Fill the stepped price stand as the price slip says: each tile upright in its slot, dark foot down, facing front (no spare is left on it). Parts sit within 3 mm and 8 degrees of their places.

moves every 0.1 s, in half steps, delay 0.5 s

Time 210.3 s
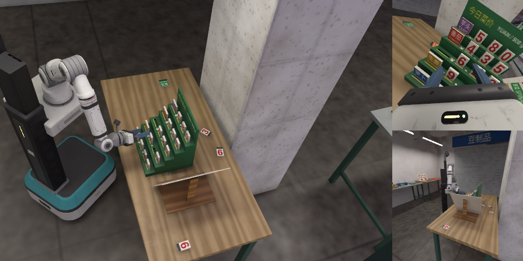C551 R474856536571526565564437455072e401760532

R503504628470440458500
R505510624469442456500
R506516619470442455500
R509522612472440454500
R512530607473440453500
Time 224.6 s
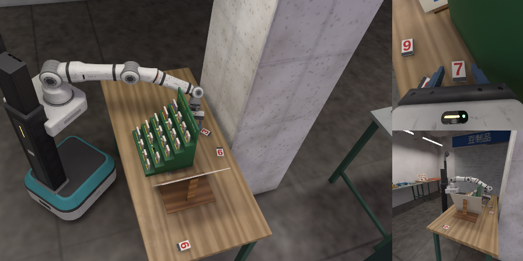C551 R538890558499577436400500502066e450816592

R498528497
R499514498
R500506500
hold
hold
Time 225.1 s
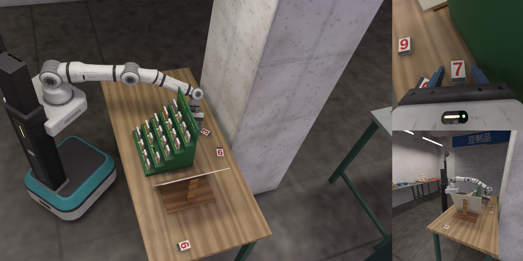C551 R538895557499576435400500502066e451819592

hold
R500500500500500500460
R500500500500500500460
R500500500500500500460
R500500500500500500460
R500498500500500500460
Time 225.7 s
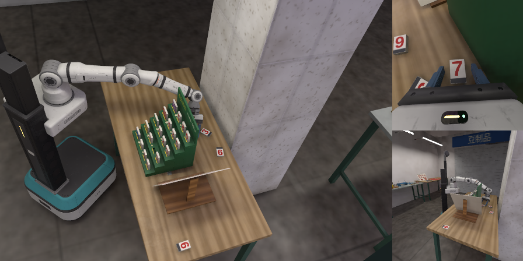C551 R538897557499576435400500502066e451820592

R500498500500500500462
hold
R500500500
R500488500
R500466500
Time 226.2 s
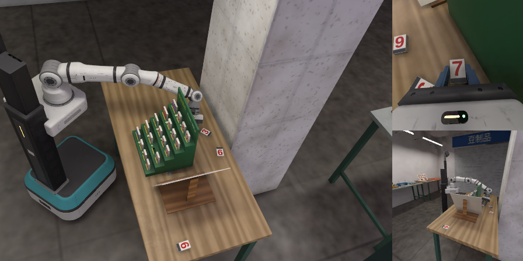C551 R538897557499576435400500502037e451820592

R506452518499498498500
R517456552498494497500
R518466590496488498500
R508480622496484498500
R488490639497480500500
R468498641501476504500
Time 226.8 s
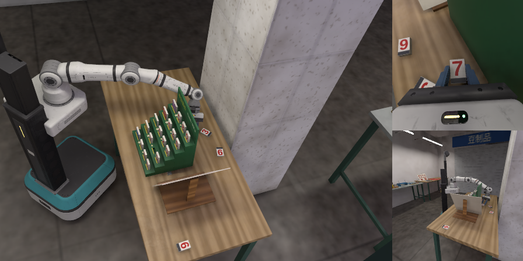C551 R538891558500576435400501501037e450816593

R456508637503474505500
R450522634505474504500
R455534616504476502500
R463536583504480502500
R475532547504488502500
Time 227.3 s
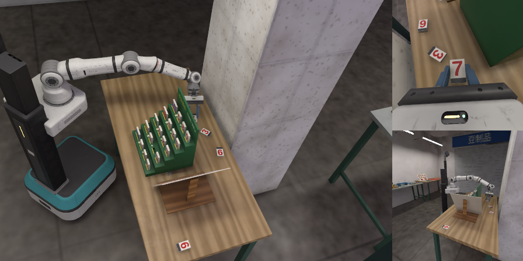C551 R538886590511574434401501485037e447807610

R490526520
R498520504
R500514500500500500500
R500506500
R500502500
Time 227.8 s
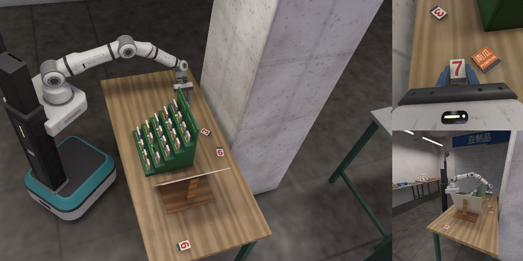C551 R527894617522576439406500466037e441798624

hold
hold
R502502499501500502515
hold
R499502498500500500500
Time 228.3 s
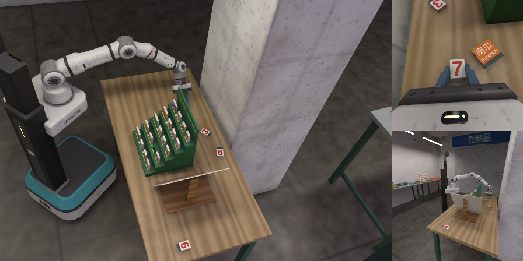C551 R527897617522576439406500465037e441800624

hold
R499490498
R502474499
R502464499507500503500
R500466500515500507500
R502478499528502515500
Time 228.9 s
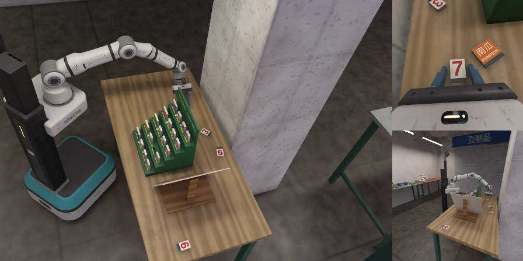C551 R527897617522576439406500465052e441801624

R504496499543504523500
R506504498556504527500
R503506498563502526500
R500504500568500523500
R498504501568500520500
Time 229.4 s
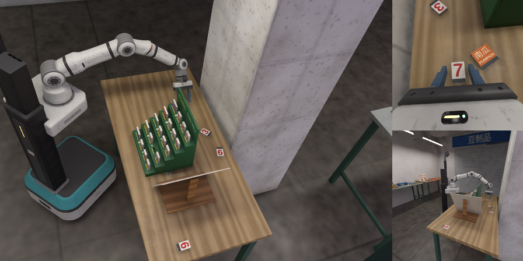C551 R527890617517584448406498466052e440794620

R497502500560500516500
R497500500549500510500
R497500500531500505500
hold
hold
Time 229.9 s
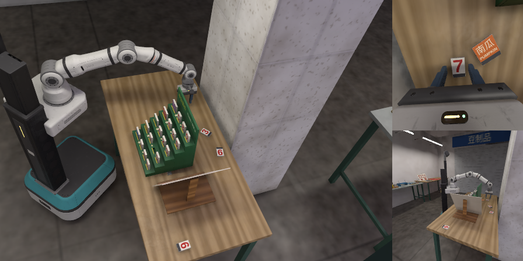C551 R527891617495600502406496465052e445796603

hold
hold
hold
R498516501
R498530501
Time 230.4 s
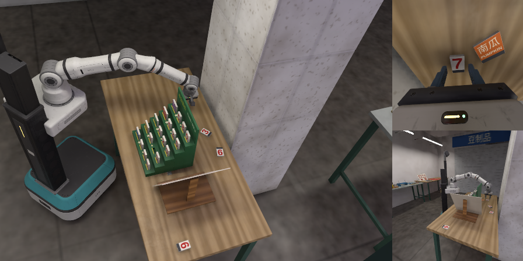C551 R527891617490596526406500465052e447798596

R498530501
R500520500
R500510500
hold
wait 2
R500500500500502500460
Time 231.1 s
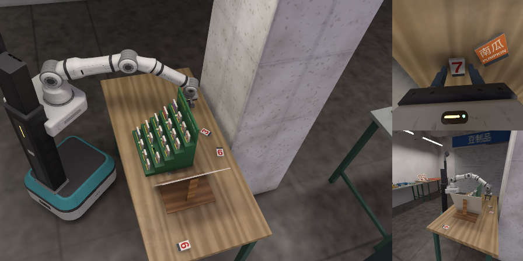C551 R527897617490596525406500465052e448801596

R500500500500502500460
R500498500500500500460
R500498500500500500460
hold
hold
R499488498
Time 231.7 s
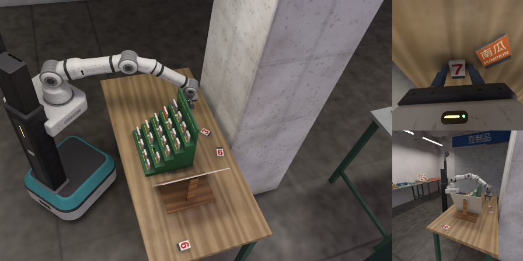C551 R527898617491596526406500466046e448801596

R499468498
R489442508500508503500
R471422525501526509500
R451408535503544518500
R431404534506558525500
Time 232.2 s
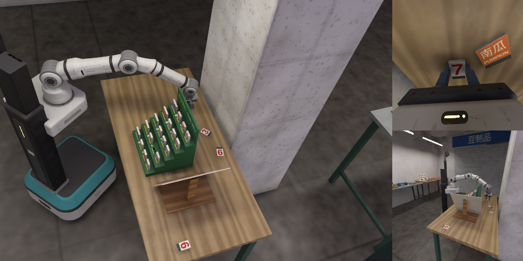C551 R527897617491596526406500466037e448801596

R420408523506566530500
R413414506510570535500
R412422484512570538500
R416428462516570540500
R423434444521568539500
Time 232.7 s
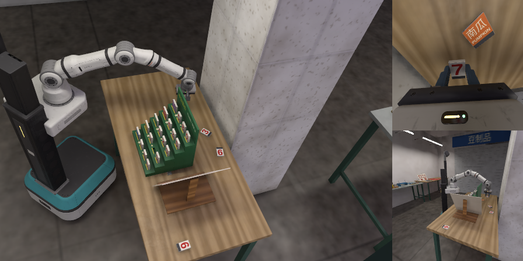C551 R521881622490595528402494484037e442786597

R432442428523566540500
R441450417528566539500
R451454410532564538500
R459460404535564539500
R467468403537564538500
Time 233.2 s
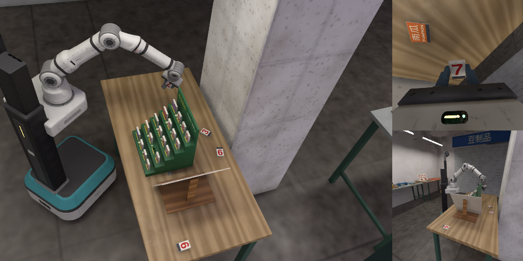C551 R497857619485586548422460547037e424757588

R475474400538562537500
R481480398540560538500
R487488396542560539500
R493496394543558536500
R497502392543558536500
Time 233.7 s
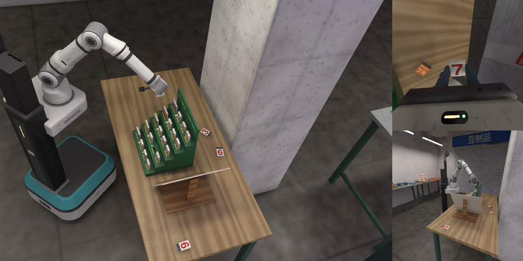C551 R483844596496564577479424562037e413749569

R498508391546558536500
R501514391546558536500
R505520390544558537500
R510528394544558537500
R514536399544558537500
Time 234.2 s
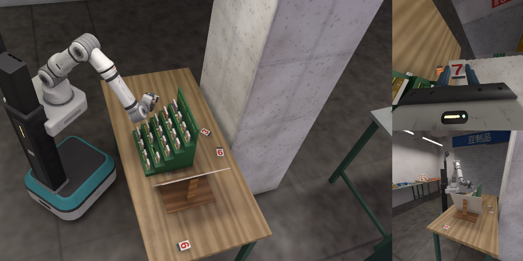C551 R479840567527535590536410524037e408754549

R518546408543558540500
R521554419546558543500
R524564434546556543500
R528574446547552545500
R525570463542544541500
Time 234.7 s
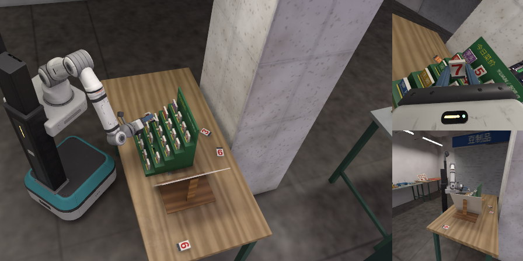C551 R480846538565516574561432460037e404761532

R519560482532534531500
R514540495520522520500
hold
R501502502
hold
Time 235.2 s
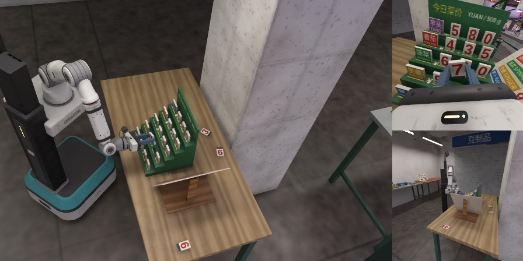C551 R486863518588522542546484413037e405768527

R500500500500500500500
R500502500
R500508500499500498500
R500512500
R501512502
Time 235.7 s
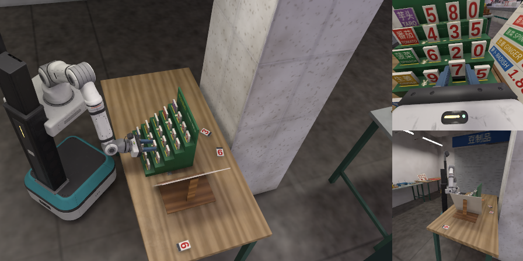C551 R489869517590529533535500406037e407769528

R500512500
R500514500
R500516500
R500518500500500500500
R500512500
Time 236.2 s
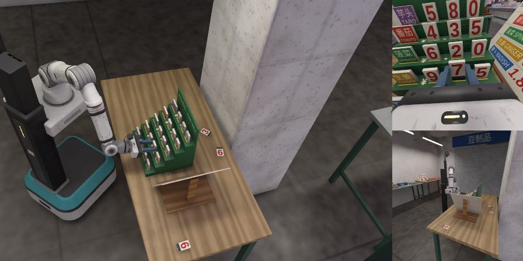C551 R489871517590528533535500406037e408771527

hold
hold
R500500500500500500518
hold
hold
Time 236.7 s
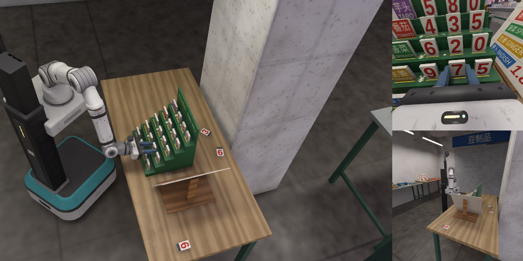C551 R489875517590527533535500406037e409774526

hold
R497498500
R487496495
R471490491
R455478485
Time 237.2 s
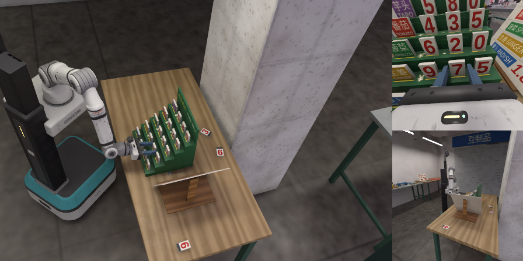C551 R489876517590527533535500406054e409774526

R444462481
R447440481
R457424484
R467428489
R478448493
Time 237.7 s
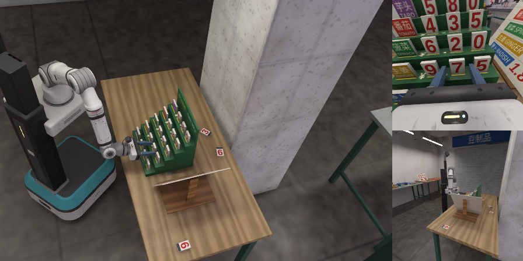C551 R486875516590527533535500406055e407773525

R490472497
hold
hold
hold
R500500500
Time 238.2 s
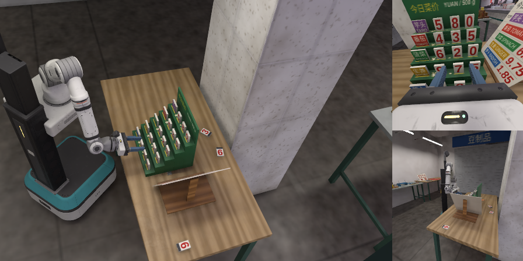C551 R472858511590527533534500406055e393758528

hold
hold
hold
hold
hold
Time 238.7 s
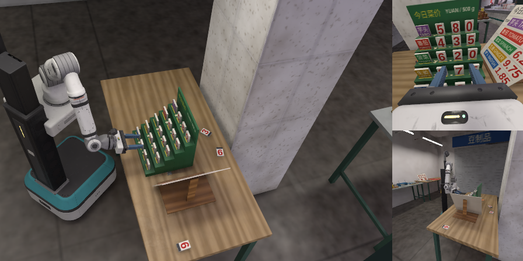C551 R472855511590527533535500406055e393757528

hold
hold
hold
hold
hold
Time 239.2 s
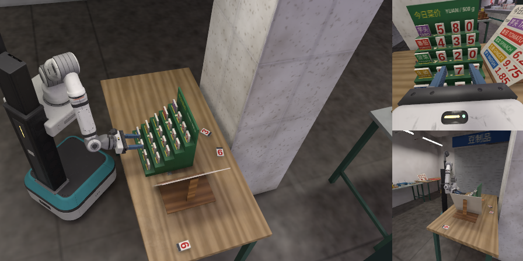C551 R472855511590527533535500406055e393757528

done
